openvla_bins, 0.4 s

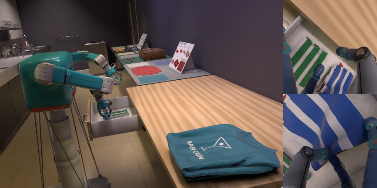R -236 157 1770, 32 89 32, -93 36 -7, 0, tips 0 -7 121, 75 0 122, 0 5 119, -76 0 121. L -175 -95 1951, 61 73 30, 77 -64 -3, 33, tips 0 23 123, 93 0 112, 0 -23 123, -91 0 113. Base. Camera 1357, -11 -95 -29

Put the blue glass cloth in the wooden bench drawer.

121 144 130 128 127 131 0 128 128 128 128 128 128 128 128 128 128 128 128 128 128 128 128 128 128 68 128 128 128 128 128 128 128 128 128 128 128 128 128 128 128
